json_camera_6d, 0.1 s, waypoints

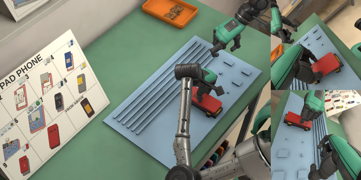R 315 -128 1505, 1 63 77, -91 33 -26, 31, tips 15 15 108, 16 79 109, 6 43 74, -10 40 66, -22 39 60. L 231 18 1425, 0 64 77, -64 59 -49, 17, tips 15 -26 125, 15 -72 126, 7 -43 75, -10 -40 66, -22 -39 60. Base. Camera 1180, -1 -63 -78
{"right": {"position": [0.315, -0.128, 1.505], "rotation": [0.419, 0.701, -0.577, -0.908, 0.328, -0.260], "gripper": 0.031, "thumb": [0.015, 0.015, 0.108], "index": [0.016, 0.079, 0.109], "middle": [0.006, 0.043, 0.074], "ring": [-0.010, 0.040, 0.066], "little": [-0.022, 0.039, 0.060]}, "left": {"position": [0.231, 0.018, 1.425], "rotation": [0.764, 0.497, -0.411, -0.645, 0.587, -0.489], "gripper": 0.017, "thumb": [0.015, -0.026, 0.125], "index": [0.015, -0.072, 0.126], "middle": [0.007, -0.043, 0.075], "ring": [-0.010, -0.040, 0.066], "little": [-0.022, -0.039, 0.060]}, "base": [0.000, 0.000, 0.000]}

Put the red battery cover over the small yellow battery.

{"right": {"position": [0.315, -0.128, 1.505], "rotation": [0.428, 0.699, -0.574, -0.904, 0.331, -0.271], "gripper": 0.031, "thumb": [0.015, 0.016, 0.108], "index": [0.016, 0.078, 0.108], "middle": [0.006, 0.044, 0.074], "ring": [-0.010, 0.041, 0.065], "little": [-0.022, 0.039, 0.059]}, "left": {"position": [0.194, 0.022, 1.387], "rotation": [0.829, 0.429, -0.358, -0.559, 0.639, -0.529], "gripper": 0.028, "thumb": [0.015, -0.015, 0.124], "index": [0.015, -0.078, 0.126], "middle": [0.007, -0.043, 0.074], "ring": [-0.010, -0.040, 0.066], "little": [-0.021, -0.039, 0.059]}, "base": [0.000, 0.000, 0.000]}
